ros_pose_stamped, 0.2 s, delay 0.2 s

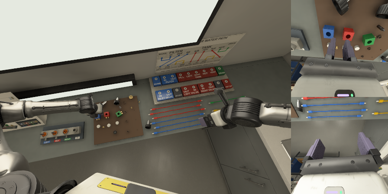R 370 -269 331, 7 5 -100, 52 -85 -1, 94. L 317 359 101, 0 0 -100, 34 -94 0, 23. Base. Head 12 69. Camera 215 12 837, 36 8 -93, 21 -98 0
right_pose: {position: {x: 0.3697, y: -0.2687, z: 0.3313}, orientation: {x: -0.962, y: -0.271, z: -0.039, w: 0.016}}
right_gripper: {position: 0.0940}
left_pose: {position: {x: 0.3166, y: 0.3590, z: 0.1012}, orientation: {x: -0.985, y: -0.173, z: 0.002, w: 0.000}}
left_gripper: {position: 0.0234}
base: {forward: 0.0000, left: 0.0000, turn_left: 0.000}
head: {pan: 0.211, tilt: 1.199}

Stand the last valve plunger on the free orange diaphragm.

right_pose: {position: {x: 0.3699, y: -0.2687, z: 0.3314}, orientation: {x: -0.962, y: -0.271, z: -0.039, w: 0.017}}
left_pose: {position: {x: 0.3804, y: 0.2677, z: 0.0883}, orientation: {x: -0.985, y: -0.172, z: 0.001, w: -0.001}}
